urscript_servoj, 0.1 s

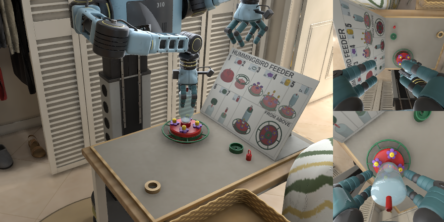R joints 89 13 -102 113 -96 79 -48, 319 29 151, 0 0 -100, 86 -51 0, 58, tips 19 -37 119, 19 37 120, -19 37 120, -19 -37 120. L joints 119 42 -98 101 -67 97 -31, 446 157 378, 0 0 -100, 0 -100 0, 45, tips 19 31 115, 19 -31 115, -19 -31 115, -19 31 115. Torso joints 730. Base. Camera 1225 -672 711, -73 50 -46, 55 83 1
servoj([1.5568, 0.2237, -1.7872, 1.9716, -1.6746, 1.3740, -0.8457]) # right
rq_move(123) # right
set_thumb([0.019, -0.037, 0.119]) # right
set_index([0.019, 0.037, 0.120]) # right
set_middle([-0.019, 0.037, 0.120]) # right
set_ring([-0.019, -0.037, 0.120]) # right
servoj([2.0806, 0.7360, -1.7116, 1.7633, -1.1632, 1.6997, -0.5435]) # left
rq_move(151) # left
set_thumb([0.019, 0.031, 0.115]) # left
set_index([0.019, -0.031, 0.115]) # left
set_middle([-0.019, -0.031, 0.115]) # left
set_ring([-0.019, 0.031, 0.115]) # left
set_torso([0.730])
set_base([0.000, 0.000, 0.0000])

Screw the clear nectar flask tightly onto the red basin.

servoj([1.5725, 0.2224, -1.8003, 1.9723, -1.6629, 1.3588, -1.4914]) # right
rq_move(124) # right
set_thumb([0.019, -0.036, 0.120]) # right
set_index([0.019, 0.036, 0.120]) # right
set_thumb([0.018, 0.031, 0.115]) # left
set_base([0.000, 0.000, 0.0001])
